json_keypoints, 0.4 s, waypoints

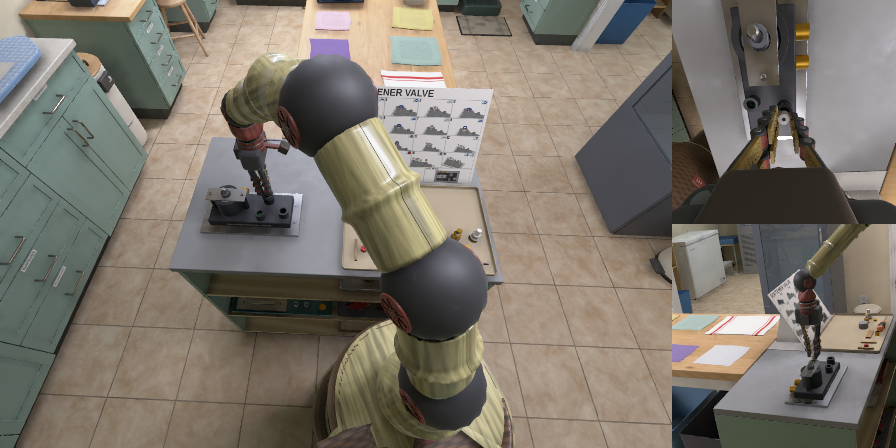R 655 179 114, 0 0 -100, 93 -36 0, 17. Camera 43 172 861, 49 -17 -86, -32 -95 0
{"arm": {"points": [655.4, 179.0, 233.9, 637.7, 185.7, 113.9, 672.6, 172.0, 113.9]}}

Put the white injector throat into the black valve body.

{"arm": {"points": [654.9, 178.0, 218.9, 638.8, 184.0, 99.0, 670.3, 171.7, 98.9]}}
